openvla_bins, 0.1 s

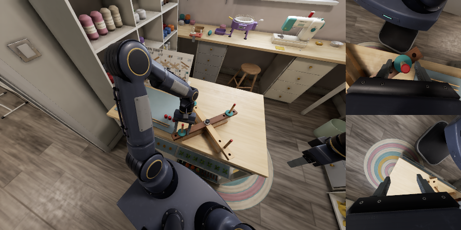R 471 170 422, 0 59 81, -98 18 -13, 70. L 52 90 654, -11 86 50, -97 -21 14, 60. Base. Head 37 54. Camera 674, 0 -59 -81

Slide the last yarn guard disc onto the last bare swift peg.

128 128 128 128 128 128 162 128 125 124 127 129 128 139 128 128 128 128 128
